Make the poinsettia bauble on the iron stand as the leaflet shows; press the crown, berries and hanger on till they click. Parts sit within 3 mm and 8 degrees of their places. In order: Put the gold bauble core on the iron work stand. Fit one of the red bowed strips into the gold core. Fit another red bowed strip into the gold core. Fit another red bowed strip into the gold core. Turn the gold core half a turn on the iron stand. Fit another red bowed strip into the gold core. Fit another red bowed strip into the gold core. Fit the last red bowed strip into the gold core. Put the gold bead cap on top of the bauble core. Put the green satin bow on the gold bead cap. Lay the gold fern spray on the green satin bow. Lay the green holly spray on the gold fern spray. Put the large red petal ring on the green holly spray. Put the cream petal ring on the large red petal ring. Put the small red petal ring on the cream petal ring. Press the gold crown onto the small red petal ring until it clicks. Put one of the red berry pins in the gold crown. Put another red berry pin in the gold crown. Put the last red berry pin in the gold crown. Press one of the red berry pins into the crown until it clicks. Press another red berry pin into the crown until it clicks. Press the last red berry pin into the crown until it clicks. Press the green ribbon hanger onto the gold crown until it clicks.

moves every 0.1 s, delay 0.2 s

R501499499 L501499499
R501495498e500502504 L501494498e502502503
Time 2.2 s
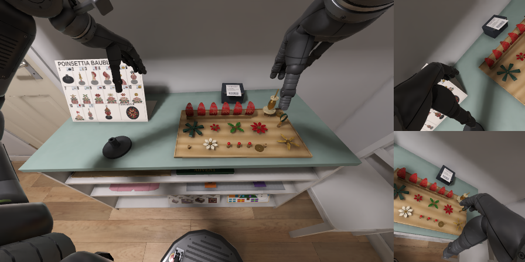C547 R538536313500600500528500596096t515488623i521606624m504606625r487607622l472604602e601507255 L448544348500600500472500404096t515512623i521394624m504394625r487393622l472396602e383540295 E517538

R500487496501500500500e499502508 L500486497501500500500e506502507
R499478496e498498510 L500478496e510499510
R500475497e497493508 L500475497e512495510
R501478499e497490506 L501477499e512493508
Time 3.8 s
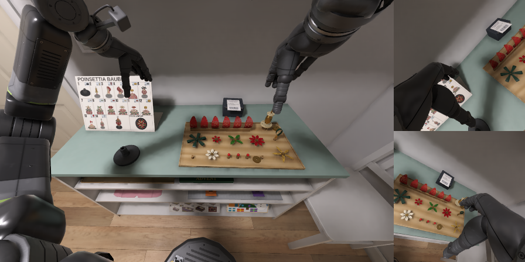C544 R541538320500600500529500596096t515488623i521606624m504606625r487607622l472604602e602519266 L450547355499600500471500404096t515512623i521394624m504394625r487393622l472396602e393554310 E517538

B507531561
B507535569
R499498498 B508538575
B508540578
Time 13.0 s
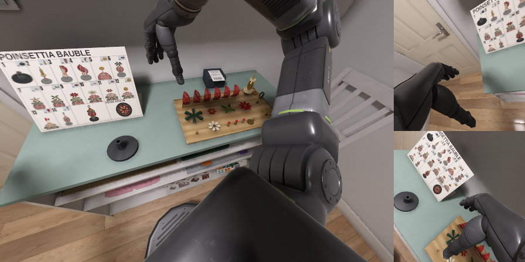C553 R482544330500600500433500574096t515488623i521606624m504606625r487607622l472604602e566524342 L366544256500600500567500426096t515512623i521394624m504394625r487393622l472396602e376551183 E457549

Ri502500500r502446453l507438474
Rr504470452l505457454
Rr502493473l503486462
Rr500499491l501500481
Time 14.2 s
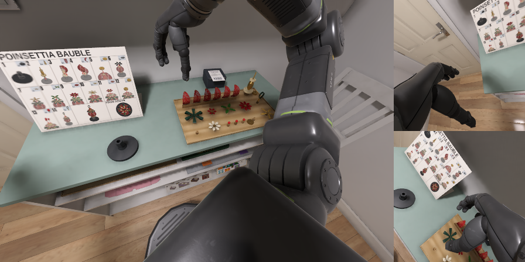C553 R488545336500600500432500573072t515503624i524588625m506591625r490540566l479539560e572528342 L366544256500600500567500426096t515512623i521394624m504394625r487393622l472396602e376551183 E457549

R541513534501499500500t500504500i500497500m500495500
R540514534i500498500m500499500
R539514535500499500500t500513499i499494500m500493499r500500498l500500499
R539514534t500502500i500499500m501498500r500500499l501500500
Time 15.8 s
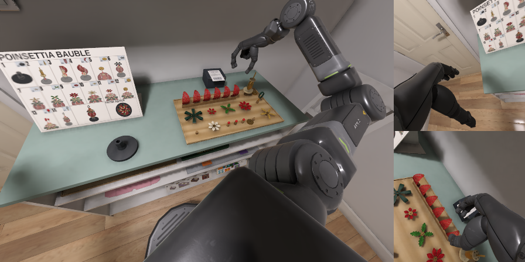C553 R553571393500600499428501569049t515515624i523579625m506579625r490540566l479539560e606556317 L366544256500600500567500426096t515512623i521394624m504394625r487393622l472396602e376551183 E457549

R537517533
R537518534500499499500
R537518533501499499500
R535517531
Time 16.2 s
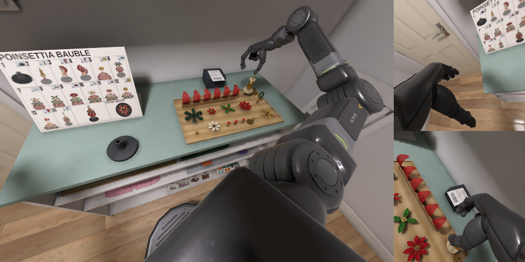C553 R569579407500600499427500569049t515515624i523579625m506579625r490540566l479539560e604554320 L366544256500600500567500426096t515512623i521394624m504394625r487393622l472396602e376551183 E457549

R531517527501499499500
R521515519
R510513509
R503509502
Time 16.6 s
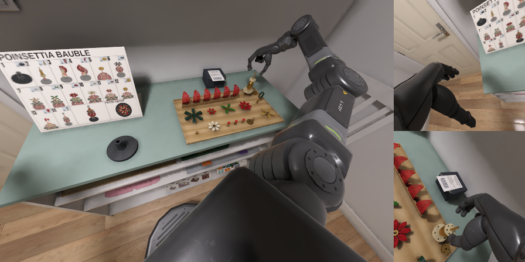C553 R582586418500600500426500568049t515515624i523579625m506579625r490540566l479539560e596551329 L366544256500600500567500426096t515512623i521394624m504394625r487393622l472396602e376551183 E457549

hold
R500500499
hold
hold
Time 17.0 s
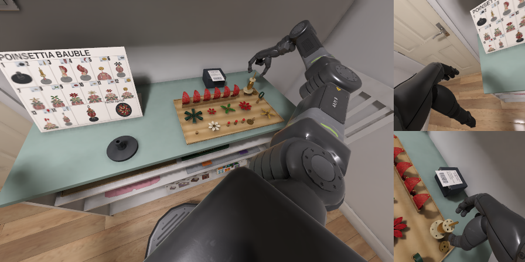C553 R585590421501600500426501567049t515515624i523579625m506579625r490540566l479539560e593550331 L366544256500600500567500426096t515512623i521394624m504394625r487393622l472396602e376551183 E457549

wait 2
R498497498
hold
R499497499
hold
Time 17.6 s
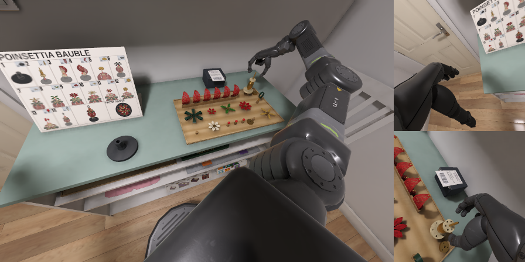C553 R584590420501600500426501567049t515515624i523579625m506579625r490540566l479539560e593550331 L366544256500600500567500426096t515512623i521394624m504394625r487393622l472396602e376551183 E457549

hold
L501503502501502499500
L503507505501504498500e501500494
L505514511502508497500e501503493
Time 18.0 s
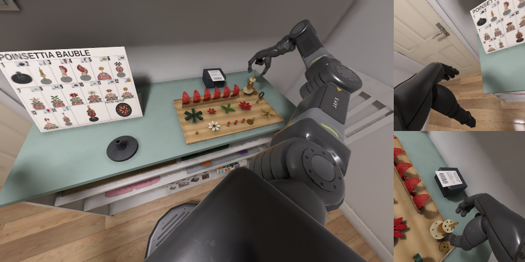C553 R584590421501600500426501567049t515515624i523579625m506579625r490540566l479539560e593550331 L366544256500600500567500426096t515512623i521394624m504394625r487393622l472396602e376551183 E457549

L507520516504511496500e501508494
L509529522504515494500e501515497
R499498499 L511531525505516494500e501519499
L512533527506517493500e501523504
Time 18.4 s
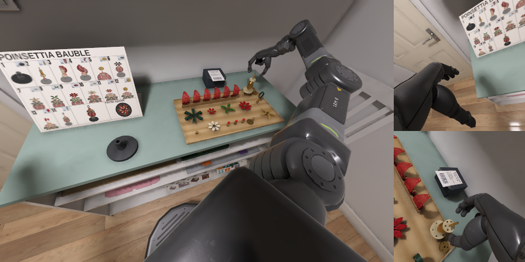C553 R584590421501600500426501567049t515515624i523579625m506579625r490540566l479539560e593550331 L369549260504600502559499419096t515512623i521394624m504394625r487393622l472396602e376553181 E457549

L513534527506518493500e501527509
L512534528505518493500
L512534528505518493500
L511533527506517493500
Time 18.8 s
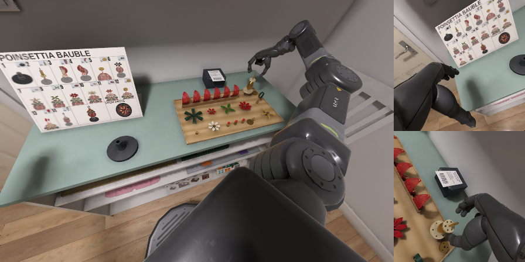C553 R584590421501600500426501567049t515515624i523579625m506579625r490540566l479539560e593550331 L374563272515599507537501407096t515512623i521394624m504394625r487393622l472396602e376562183 E457549

L512534527506517493500
L512533527506517493500
L512533527505518493500
L512534528505518493500
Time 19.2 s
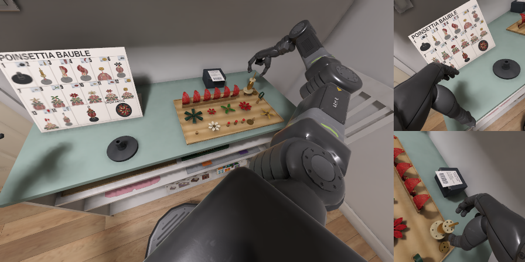C553 R584590421501600500426501567049t515515624i523579625m506579625r490540566l479539560e593550331 L380577284527596509513505401096t515512623i521394624m504394625r487393622l472396602e377572189 E457549

L513534528506518493500
L513533528506517494500
L512533528506517494500
L512533528505517494500
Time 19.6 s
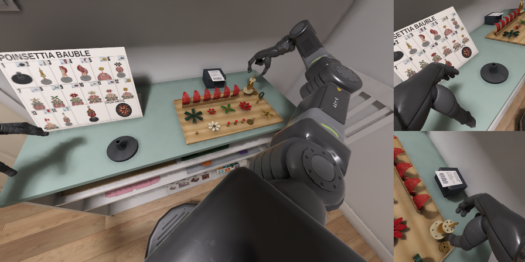C553 R584590421501600500426501567049t515515624i523579625m506579625r490540566l479539560e594550331 L386593297540591507485514402096t515512623i521394624m504394625r487393622l472396602e380581200 E457549

L512533527505517493500
L511529524505516494500
L510525521504514495500
L507517515503509497500
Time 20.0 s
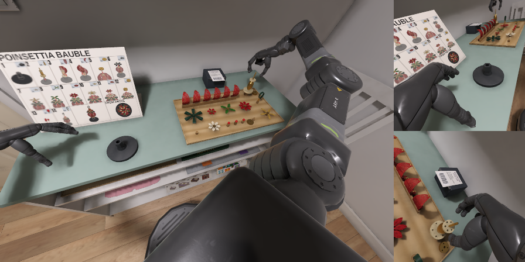C553 R584590420501600500426501567049t515515624i523579625m506579625r490540566l479539560e594550331 L392607309550587502464523410096t515512623i521394624m504394625r487393622l472396602e386587216 E457549

L504510509502505499500
L501504502501503500500
L500500500501501500500
L500499499
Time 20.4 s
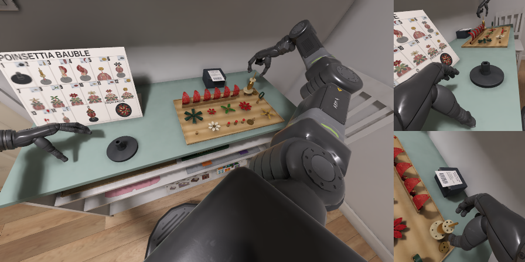C553 R584590420501600500426501567049t515515624i523579625m506579625r490540566l479539560e594550330 L394613314554584499454528416096t515512623i521394624m504394625r487393622l472396602e391587228 E457549

hold
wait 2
L500499498
L499498497
hold
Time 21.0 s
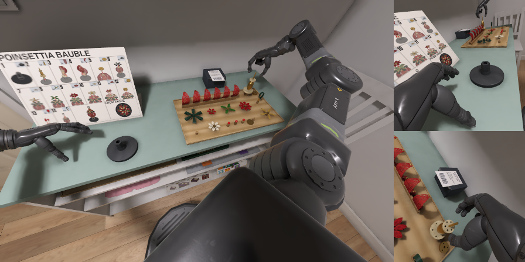C553 R584590420501600500426501567049t515515624i523579625m506579625r490540566l479539560e594550331 L395614315554584499453529416096t515512623i521394624m504394625r487393622l472396602e392587229 E457549

hold
hold
R500503498500500501500
R500508498
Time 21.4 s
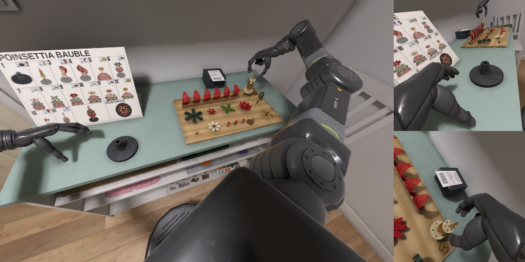C553 R584590420501600500426501567049t515515624i523579625m506579625r490540566l479539560e594550331 L394614314554584499454529416096t515512623i521394624m504394625r487393622l472396602e391587229 E457549

R500512498
R499512499
R499512498
R500510498
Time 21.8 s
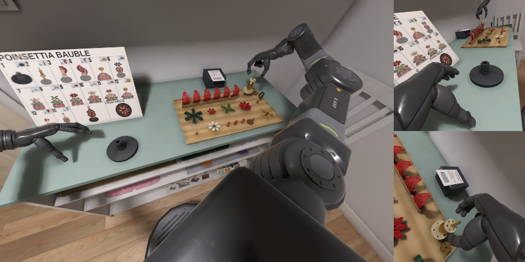C553 R584593420500600500426500567049t515515624i523579625m506579625r490540566l479539560e594551330 L394614314554584499454529416096t515512623i521394624m504394625r487393622l472396602e391587229 E457549

R500508498
R500506499
hold
hold
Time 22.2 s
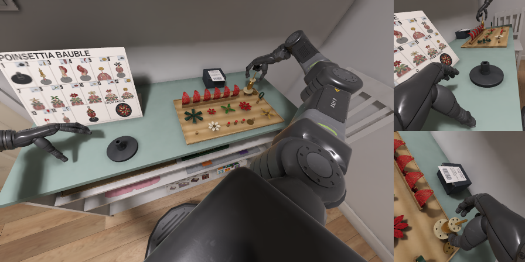C553 R584598420500600500426500567049t515515624i523579625m506579625r490540566l479539560e594552330 L394614314554584499454529416096t515512623i521394624m504394625r487393622l472396602e391587229 E457549

hold
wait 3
R500498497
hold
R500498498
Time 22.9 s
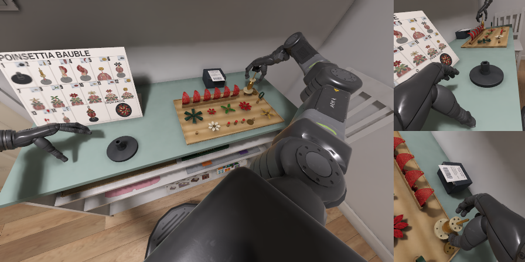C553 R584600420500600500426500567049t515515624i523579625m506579625r490540566l479539560e594552330 L394614314554584499454529416096t515512623i521394624m504394625r487393622l472396602e391587229 E457549

hold
hold
R499499499
hold
hold
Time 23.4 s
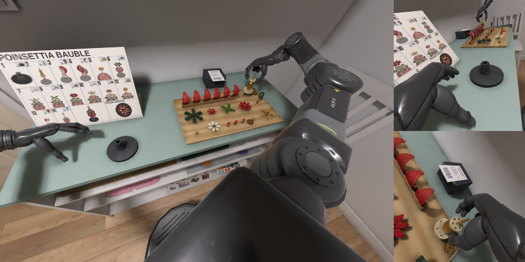C553 R584600420500600500426500567049t515515624i523579625m506579625r490540566l479539560e595552330 L394614314554584499454529416096t515512623i521394624m504394625r487393622l472396602e391587229 E457549

R500498499
hold
hold
Rt500503500i500497500m500498500
Rt500505500i500495500m500496500
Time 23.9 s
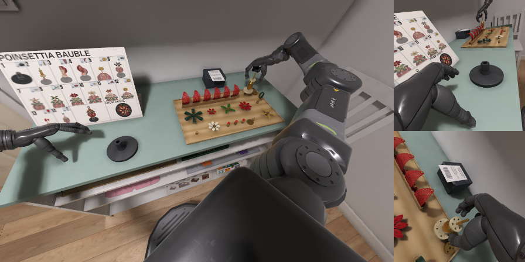C553 R584600421500600500426500567049t515515624i523579625m506579625r490540566l479539560e594552330 L394614314554584499454529416096t515512623i521394624m504394625r487393622l472396602e391587229 E457549

hold
Rt500504500i500495500m500496500
Rt500503500i500495500m500496500
Rt500503500i500495500m500496500
Rt500503500i500495500m500496500
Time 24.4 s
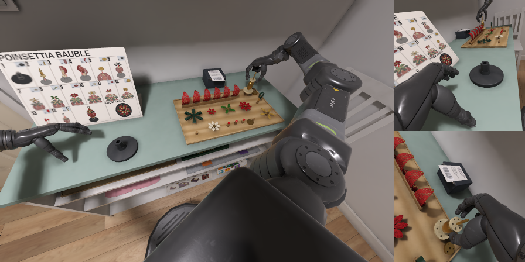C553 R584600421500600500426500567039t515520624i523574625m506575625r490540566l479539560e594552330 L394614314554584499454529416096t515512623i521394624m504394625r487393622l472396602e391587229 E457549

Rt500503500i500495500m500496500
Rt500503500i500495500m500496500
Rt500499501i500499500m500496501
Rt500499500m500496500
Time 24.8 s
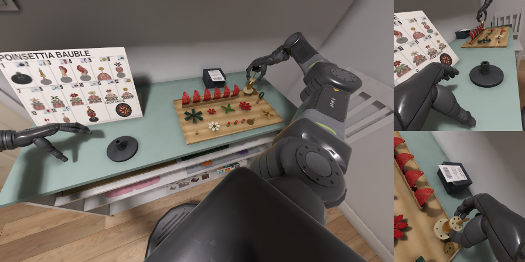C553 R584600421500600500426500567032t515522624i523568626m506570625r490540566l479539560e594552330 L394614314554584499454529416096t515512623i521394624m504394625r487393622l472396602e391587229 E457549

Rm500495500
Rt500503500i500498500m500499500
Rt500509499i500496499m500499499r500500499l500500499
Rt501514497i500494498m500497498r500500497l501500497
